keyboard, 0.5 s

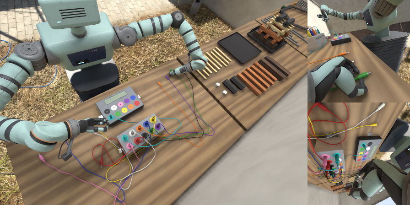R -98 552 179, 99 10 7, -12 69 71, 11, tips 14 23 90, 14 56 92, 5 36 62. L 230 765 653, -38 81 45, 76 0 65, 10, tips 15 -23 90, 15 -55 91, 5 -37 62. Base. Camera 1584, 12 88 46, 99 -14 0

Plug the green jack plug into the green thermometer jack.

R> x1 L> s1 x8 thumb 0 -3 0 index 1 6 0
